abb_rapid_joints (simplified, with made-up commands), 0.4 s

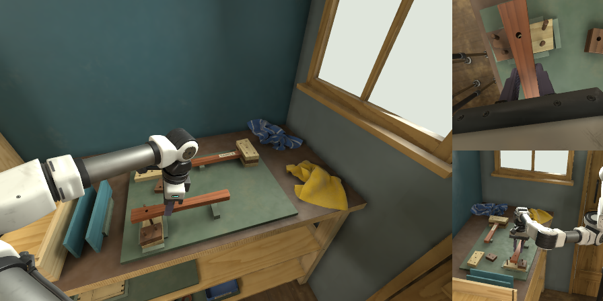R joints -55 107 93 120 84 95 -153, 656 27 100, 0 31 -95, 100 -2 0, 28. Torso joints 629. Base. Camera 253 -26 594, 76 -24 -61, -30 -95 0
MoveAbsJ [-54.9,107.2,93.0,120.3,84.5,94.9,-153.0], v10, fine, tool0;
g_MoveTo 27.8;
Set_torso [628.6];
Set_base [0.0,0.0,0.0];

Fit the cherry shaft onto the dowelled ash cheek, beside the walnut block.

MoveAbsJ [-54.9,107.0,93.3,120.8,85.2,94.4,-153.6], v10, fine, tool0;
g_MoveTo 0.0;
Set_base [0.0,0.1,0.0];
